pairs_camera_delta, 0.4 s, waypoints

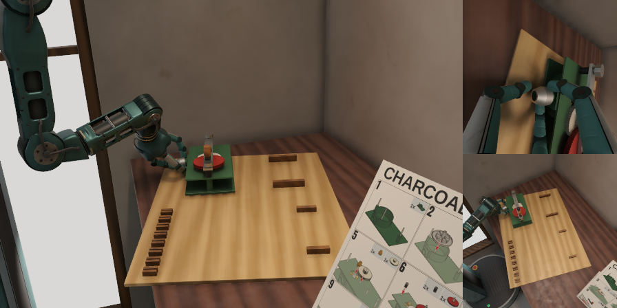R -153 25 1395, 52 48 71, 85 -34 -40, 36, tips 0 -25 152, 21 12 153, -26 15 155. Base. Camera 562, -5 -93 -37

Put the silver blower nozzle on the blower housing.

position x=+1 y=-1 z=+2 rotation rx=-21.3 ry=+1.4 rz=+0.0 grip=-4 index index_x=-3 index_y=-1 index_z=-3 middle middle_x=+4 middle_y=-2 middle_z=-2
